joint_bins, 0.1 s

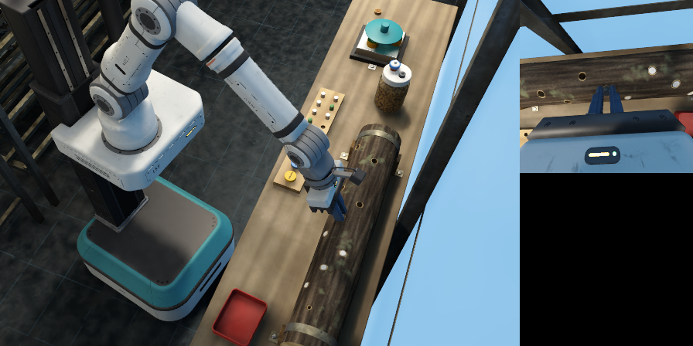R joints 0 26 101 10 28 -19, 679 20 146, 42 9 -91, 20 -98 0, 11. Torso joints 478. Base. Camera 839 -567 1161, -30 47 -83, 84 54 0

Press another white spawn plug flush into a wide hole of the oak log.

128 129 128 128 127 127 0 128 128 128 128
